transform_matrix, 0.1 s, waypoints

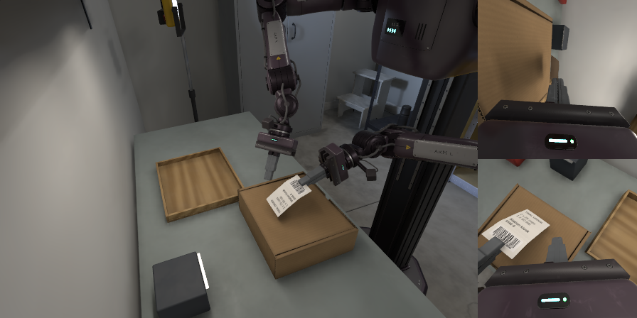R 514 -6 151, 43 36 -83, 65 -76 0, 0. L 447 78 168, 94 1 -35, 35 0 94, 0. Base. Camera 775 568 647, -24 -79 -56, -94 33 -6
right matrix: 0.630 0.649 0.427 0.514 0.538 -0.761 0.363 -0.006 0.560 0.001 -0.828 0.151; gripper: 0.000
left matrix: -0.005 0.345 0.938 0.447 1.000 -0.002 0.006 0.078 0.004 0.938 -0.345 0.168; gripper: 0.000
base: 0.000 0.000 0.000

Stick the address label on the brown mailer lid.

right matrix: 0.636 0.640 0.432 0.514 0.530 -0.769 0.357 -0.007 0.560 0.002 -0.828 0.151
left matrix: 0.003 0.342 0.940 0.447 1.000 -0.008 0.000 0.078 0.007 0.940 -0.342 0.168
